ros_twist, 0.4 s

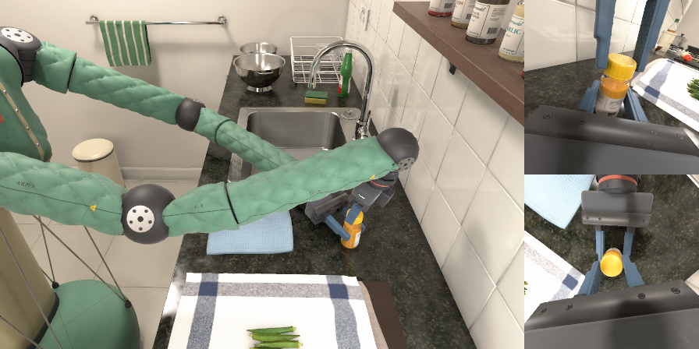R 1048 -166 1013, -20 16 -97, 62 79 0, 38. L 1049 -168 957, 58 -80 -17, -81 -58 0, 42. Camera 846 -815 1603, -2 81 -59, 100 3 -1

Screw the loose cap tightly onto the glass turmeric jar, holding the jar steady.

right_twist: {linear: {x: -0.004, y: -0.003, z: -0.001}, angular: {x: 0.00, y: 0.00, z: -1.81}}
right_gripper: {position: 0.032}
left_twist: {linear: {x: 0.000, y: -0.003, z: 0.000}, angular: {x: 0.00, y: 0.00, z: 0.00}}
left_gripper: {position: 0.032}
